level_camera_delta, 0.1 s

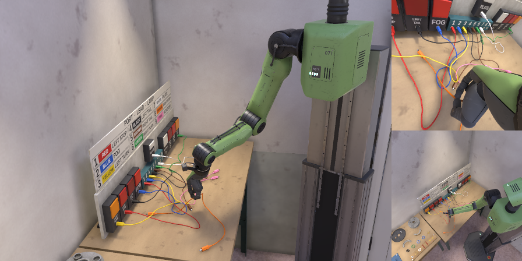R -35 795 1188, 6 95 -30, -37 30 88, 0, tips 17 39 107, 20 51 108, 6 45 63, -10 43 56. Base. Camera 877, -2 39 92, 100 4 0

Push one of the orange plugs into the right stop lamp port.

R482468508502497506501t502510495i502491494m500500500r500499501 B500500500
